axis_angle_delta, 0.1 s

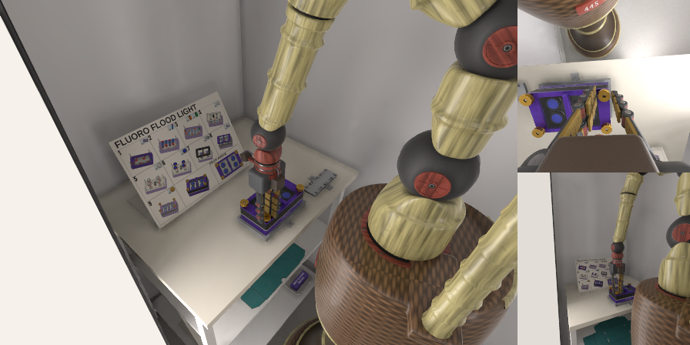R 372 -45 100, 0 0 -100, 35 94 0, 32. Base. Camera 166 514 775, 29 -70 -66, -93 -38 0

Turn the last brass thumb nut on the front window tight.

position: 0.0 0.1 0.0; rotation: -0.09 0.37 0.92 0.3; gripper: 1.7
